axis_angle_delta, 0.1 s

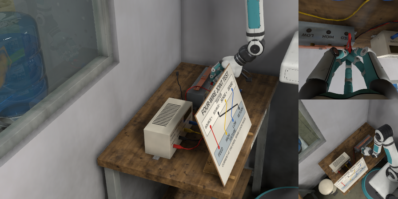R 475 -34 140, 67 9 -74, 51 67 54, 0, tips 0 -11 146, 17 2 145, 3 -1 139, -4 8 144, -8 -3 144. Base. Camera -11 1611 1069, 38 -77 -51, -91 -42 -5

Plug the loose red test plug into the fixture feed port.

position: -1.2 -1.0 -2.2; rotation: -0.17 0.40 -0.90 5.7; thumb: 0.0 1.4 -0.9; index: -1.7 -0.2 -1.0; middle: -0.7 -0.4 -0.4; ring: 0.8 -1.3 -1.0; little: 1.5 0.5 -1.0
base: 0.0 0.0 0.0
